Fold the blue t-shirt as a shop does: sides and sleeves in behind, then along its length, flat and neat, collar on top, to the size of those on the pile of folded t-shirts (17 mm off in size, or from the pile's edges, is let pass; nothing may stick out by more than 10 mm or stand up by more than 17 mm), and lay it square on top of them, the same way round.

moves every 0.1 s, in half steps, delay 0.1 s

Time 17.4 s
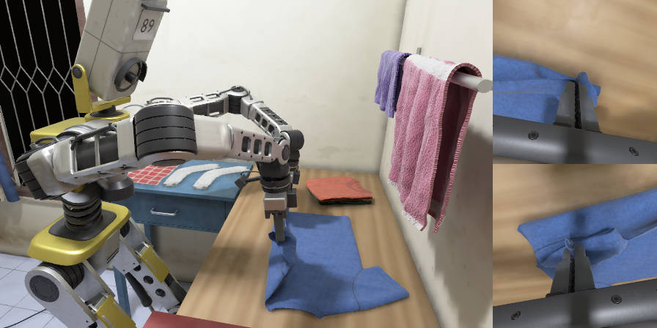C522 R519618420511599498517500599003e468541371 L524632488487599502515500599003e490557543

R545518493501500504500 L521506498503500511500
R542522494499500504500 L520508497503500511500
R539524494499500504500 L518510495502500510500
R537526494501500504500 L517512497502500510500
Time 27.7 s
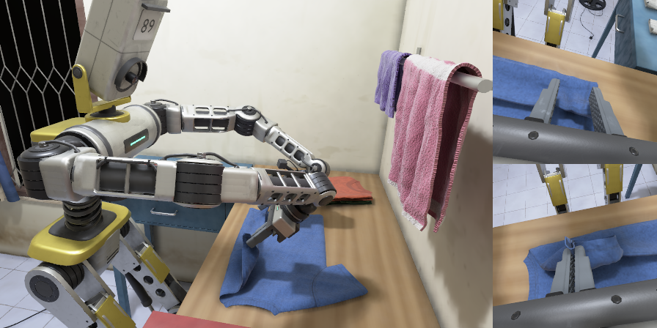C522 R499623424431572511516500599003e476565384 L509632492423563512516500599040e498571524

L524470495497500477500
L521474495497500480500
L517478497497500483500
L510488498498500490500e496480507
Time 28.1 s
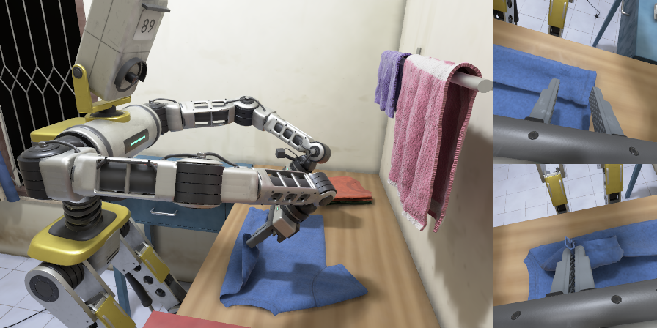C522 R499623424431572511516500599003e476565384 L514626491434575510516500599040e497563528

hold
hold
L500500500
R501500499
R507504498 L504496499499500496500
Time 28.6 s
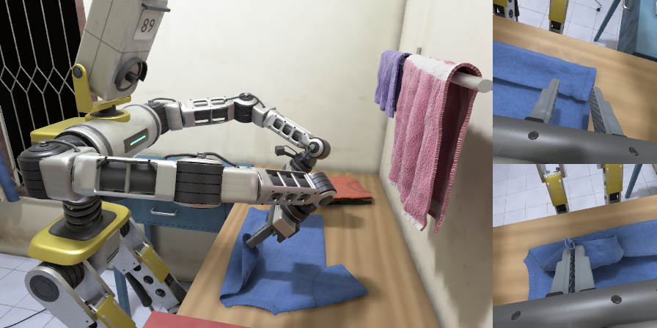C522 R499623424431572511516500599003e476565384 L515625491436577510516500599040e496561529

R511508497500500503522 L507492498498500490500
R514508497 L510488498498500484500
R514506497500500500536 L511486500497500483500
R514500497 L513484498495500482500
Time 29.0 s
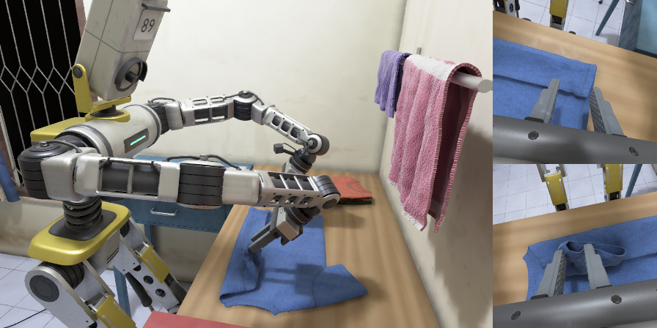C522 R502625423430571511517501599025e477567387 L516623490442581509516500599040e496559531

R516494498499500496500 L513484498497500480500
R513488498498500487500 L514482497498500479500
R511482497497500480500 L516482498497500477500
R513474498495500473500e494444469 L516480498497500477500
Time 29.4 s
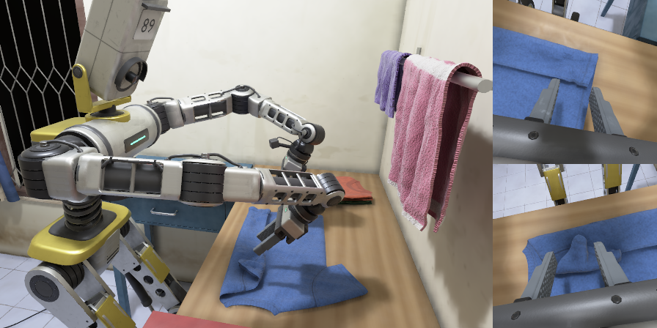C522 R505624423433574511516500599050e477566388 L519619490455589507516500599040e494554535

R514470500495500470497 L516480498495500479500
R514466497495500468500 L516480498497500480500
R517464497495500465497 L514482497497500480500e489480514
R517464500495500465500 L514484497497500480500e489482514
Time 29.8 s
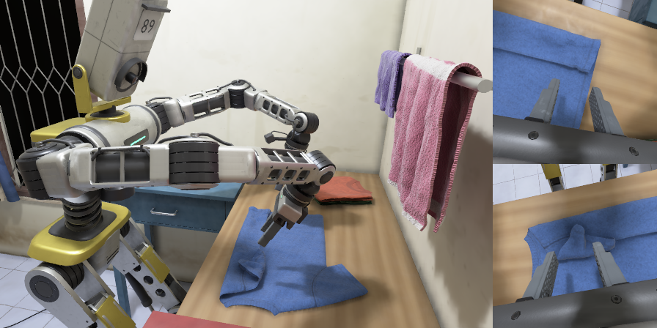C522 R507617422451587507516501599047e475554381 L523615490470595505516500599040e491551539

R516466498495500468500 L513484498497500483500e489486514
R514472497495500473500 L511488500497500486500e489490514
R511478497495500479500 L508490500498500487500
R506486500498500487500 L504494501
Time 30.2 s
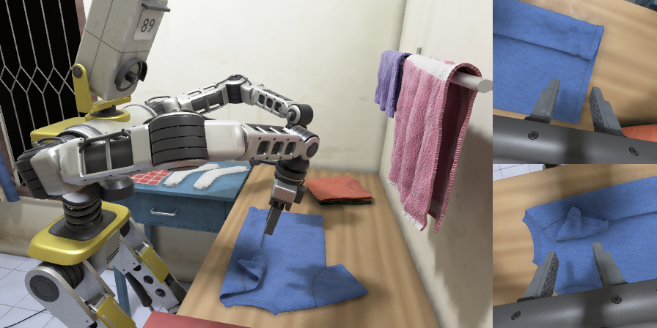C522 R511610422474597504516500599046e470543375 L526612489483599502516501599040e488547542

hold
L501500499
hold
R499504501500500500495
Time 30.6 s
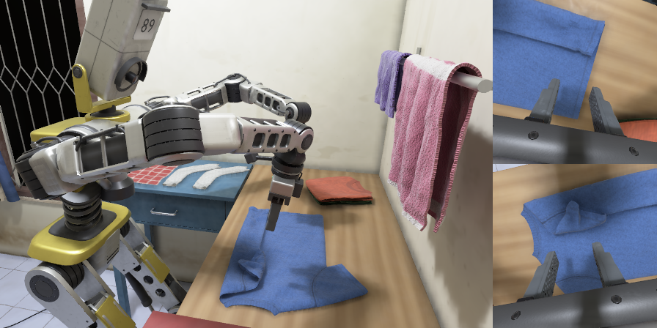C522 R512608422480598503517500599046e469541374 L526611489486599502516500599040e488547543

R492512503499500496500
R483524503497500492495
R476532505497502486500
R470538508497502483493
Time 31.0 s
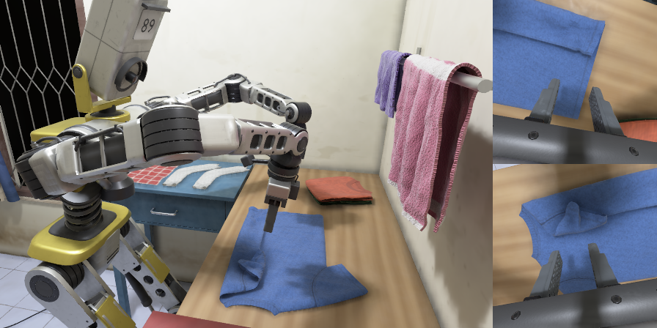C522 R510611422483598502517501599036e469541372 L526611489486599502516500599040e488547543

R468542508497502483500
R466544509498502482495
R468542508498502482500
R469538506497502483496
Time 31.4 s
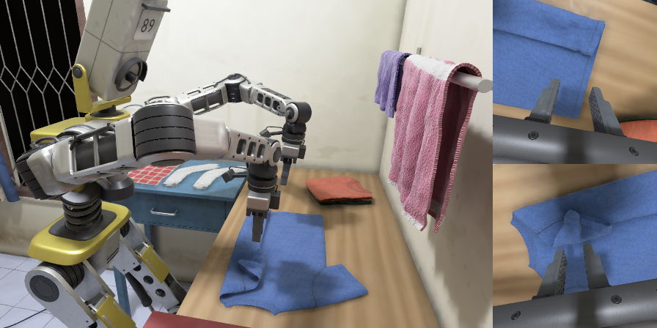C522 R503620424496600500518501598024e466539369 L526611489486599502516500599040e488547543

R472534506497502486500e499488507
R477528506498502490500e500490511
R489514503500500494500
R497504500
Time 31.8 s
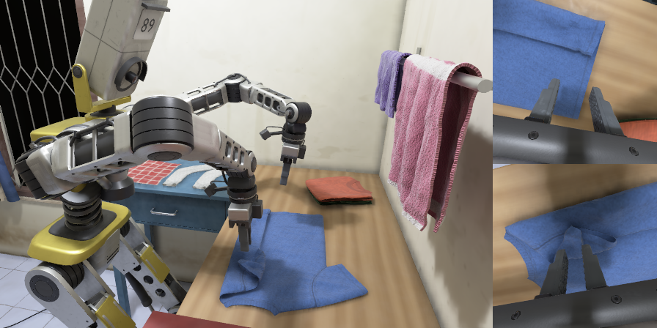C522 R497628425507600498520501598020e466537370 L526611489486599502516500599040e488547543

R500500500
hold
R497502500500500500495
R485510505500500503500
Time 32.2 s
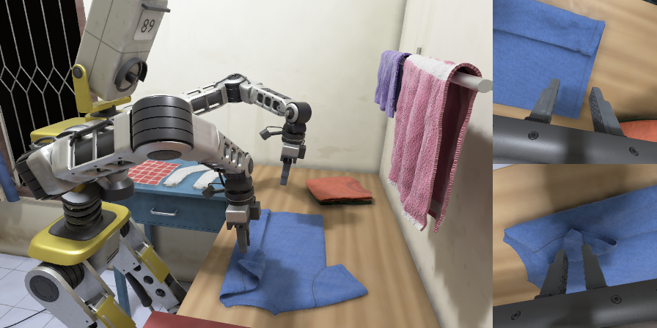C522 R496628426508600498520500598020e466537370 L526611489486599502516500599040e488547543

R469520509500500506495
R465524511502500507500
R470522508502500507500
R479522505500500508500
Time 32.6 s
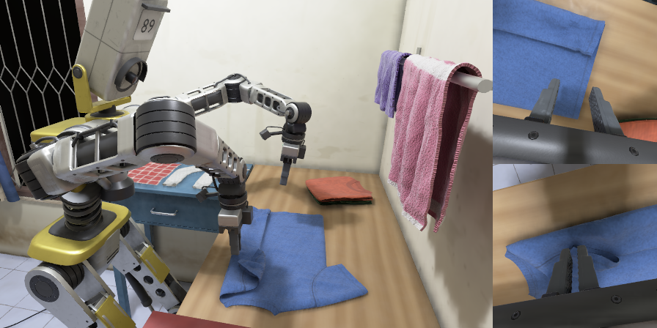C522 R490633427504600499520500598009e467539371 L526611489486599502516500599040e488547543

R486522503502500507500
R494522503501500504500
R499520501500500503503
R500518500500500500503
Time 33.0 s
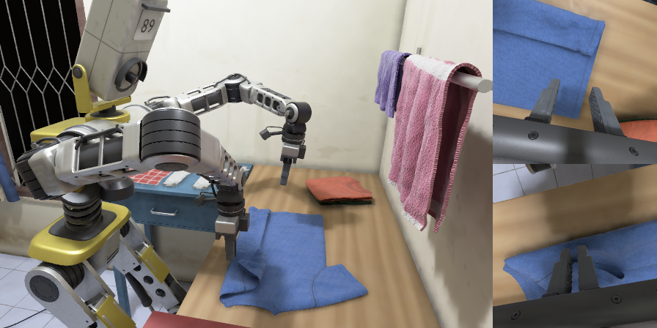C522 R488638428500600499520501598011e469542371 L526611489486599502516500599040e488547543

R504516499500500500495
R508512497500500500500
R513508496
R518506495
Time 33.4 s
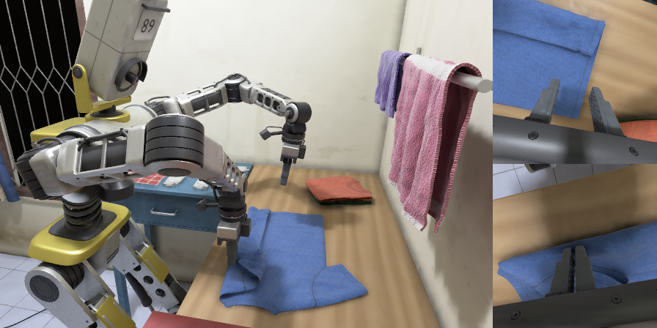C522 R489641428500600499520501598004e470545372 L526611489486599502516500599040e488547543

R523504494
R523502494500500500497
R523500494
R521500495500500500507
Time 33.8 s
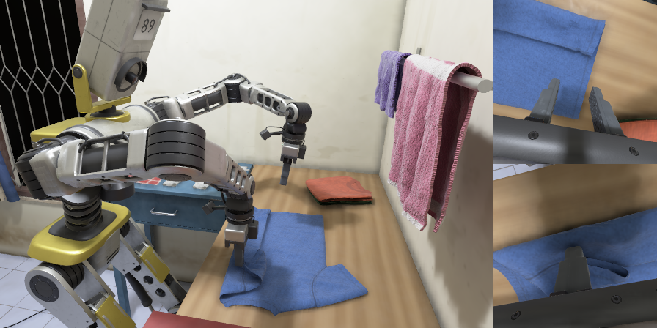C522 R494641426500600499520501598000e470546372 L526611489486599502516500599040e488547543

R521500495
R523500494e501502501
R523500494e501502501
R523500494e501502501
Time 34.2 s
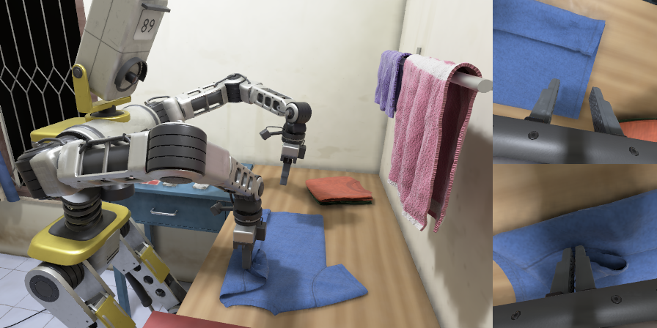C522 R499641425500600499520501598004e470548372 L526611489486599502516500599040e488547543

R520500494
R513500496
hold
hold
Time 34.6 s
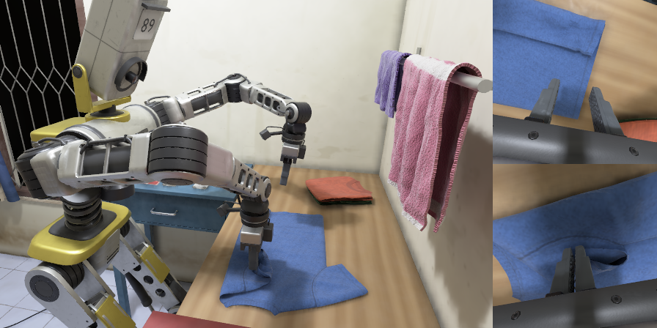C522 R502641424500600499520501598004e471548372 L526611489486599502516500599040e488547543

hold
R510500498
R521500495
R527502492
R524502492
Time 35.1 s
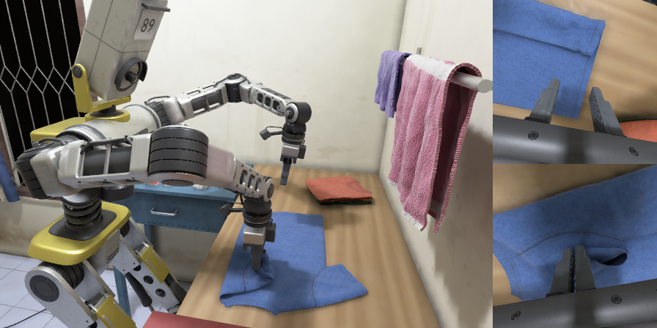C522 R504641423500600499520501598004e471549372 L526611489486599502516500599040e488547543

R524500492
R524500492
R524500492
R523500494
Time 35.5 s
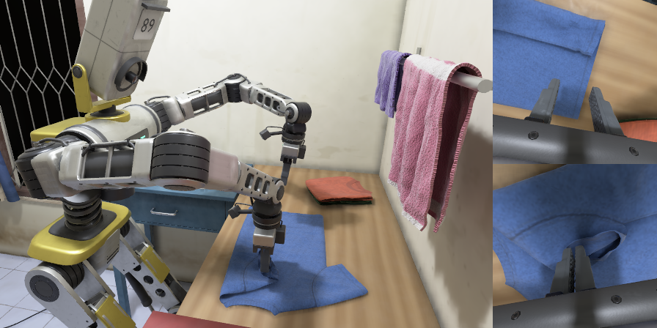C522 R510642422500600499520501598004e472551372 L526611489486599502516500599040e488547543

R523500494
R521500493
R522500491
R524500492500500497500
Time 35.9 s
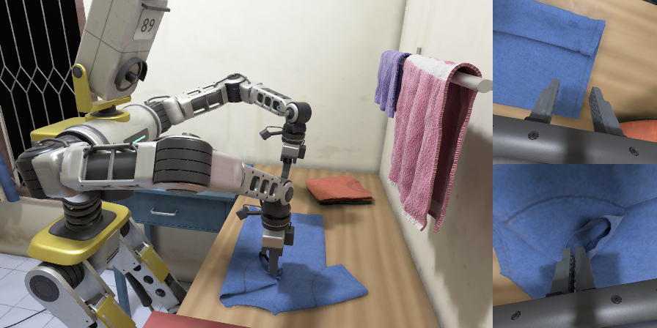C522 R515642420499600499520501598004e472553373 L526611489486599502516500599040e488547543

R524500492499500496500
R521500493499500496500
R518498493500500497500
R517496494500500497500
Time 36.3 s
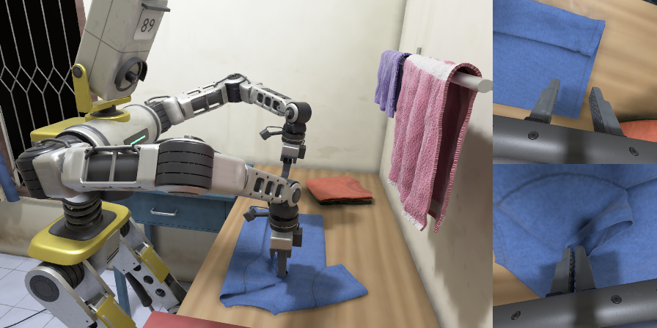C522 R520641418502600499520501598004e473554374 L526611489486599502516500599040e488547543

R514492494500500500500
R510486498500500503500
R507478498501500504500
R506470500501500504509
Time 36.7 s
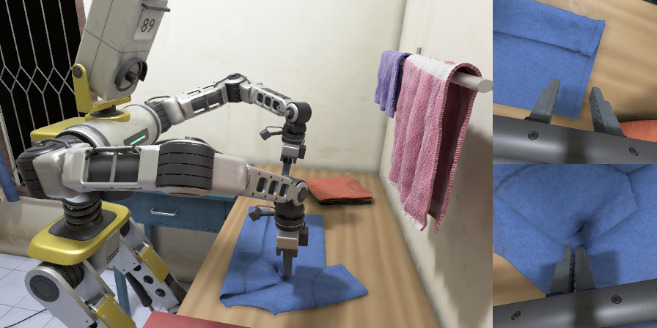C522 R523640417502600499520501598004e473555374 L526611489486599502516500599040e488547543

R503466497502500507500
R499462499502500510508
R496454501502500513500e497478509
R494448503502500513509e497478509
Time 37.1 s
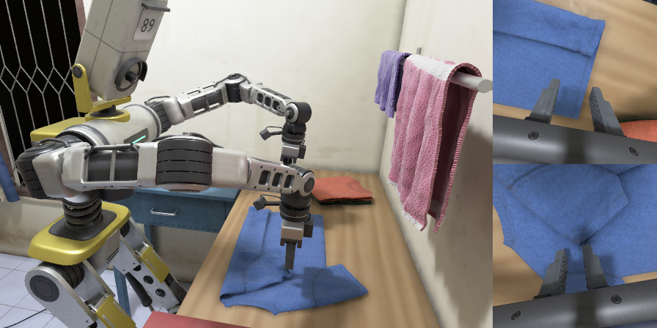C522 R523632417496600500520500598021e473553374 L526611489486599502516500599040e488547543

R490442502502500513500e496482501
R489442500503500511500e494478500
R493464502
hold
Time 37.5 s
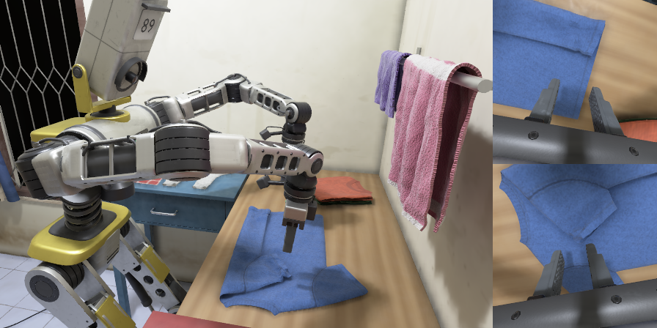C522 R521620418487599502519500598030e472548375 L526611489486599502516500599040e488547543

hold
hold
R500500500
B501500500
B510500500
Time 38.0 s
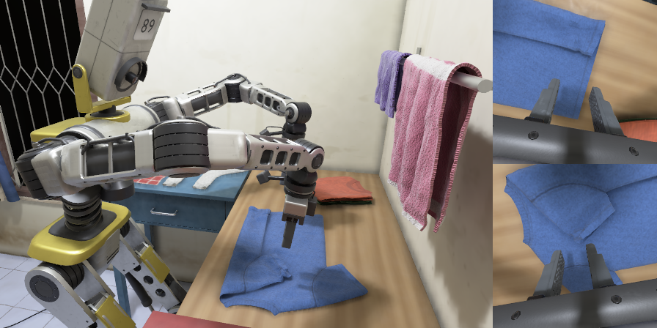C522 R521618418487599502519500598030e472547375 L526611489486599502516500599040e488547543

B525500500
B539500501
B545500501
B541500500
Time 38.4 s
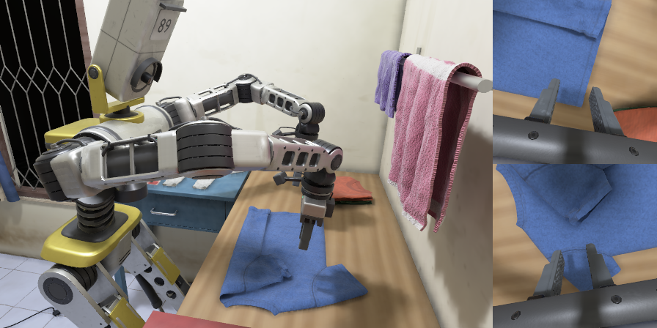C522 R533618416487599502519500598030e481547374 L538611487486599502516500599040e497547541

B529500500
B513500500
hold
hold
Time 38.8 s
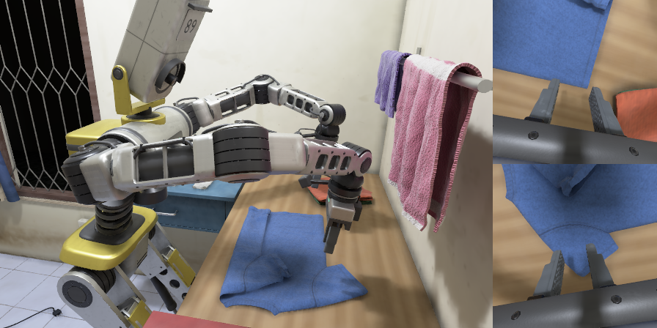C522 R544619413486599502519500598030e494547371 L549611485486599502516500599040e511547538

hold
hold
hold
hold
R503502500500508500500 L501504501500492500500
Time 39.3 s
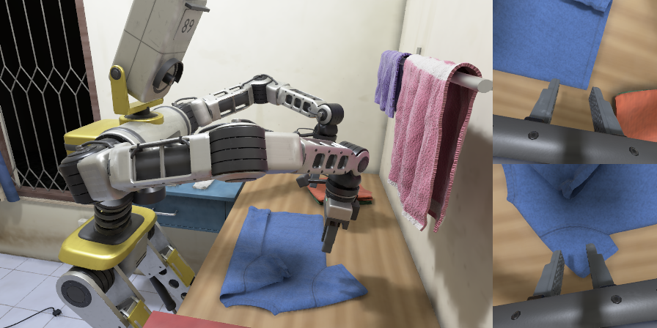C522 R543618414487599502519500598030e494547371 L548611485486599502516500599040e510547538

R507506498499516499500 L501508501501486499500
R508508497499520499500 L503512503501480499500
R510508498499522499500 L503512503501478499500
R511508497499524499500 L504512504501476499500
